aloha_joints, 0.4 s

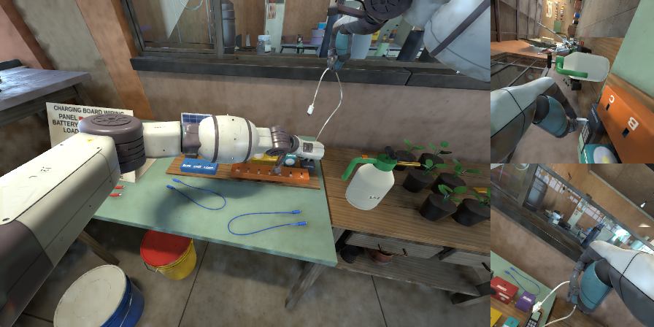R joints 127 45 -76 100 54 -76 55, 873 -170 432, 30 0 -96, 96 0 30, 0, tips 24 48 134, 28 64 136, 9 56 80. L joints 111 22 -99 85 49 -14 -17, 872 -184 93, 72 -22 -66, 13 97 -19, 0, tips 21 -46 153, 25 -67 156, 9 -55 79. Torso joints 395. Base. Camera 233 11 573, 75 10 -66, 14 -99 0
[1.939, 0.376, -1.725, 1.492, 0.849, -0.250, -0.291, 0.00, 0.021, -0.046, 0.153, 0.025, -0.067, 0.156, 0.009, -0.055, 0.079, 2.224, 0.781, -1.323, 1.746, 0.942, -1.331, 0.963, 0.00, 0.024, 0.048, 0.134, 0.028, 0.064, 0.136, 0.009, 0.056, 0.080, 0.395, 0.000, 0.000, 0.000]

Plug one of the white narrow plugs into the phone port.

[1.942, 0.375, -1.733, 1.491, 0.846, -0.246, -0.282, 0.00, 0.022, -0.057, 0.150, 0.026, -0.057, 0.152, 0.009, -0.055, 0.079, 2.223, 0.782, -1.323, 1.745, 0.943, -1.331, 0.963, 0.00, 0.024, 0.053, 0.132, 0.029, 0.059, 0.133, 0.009, 0.055, 0.080, 0.395, 0.000, 0.000, 0.000]
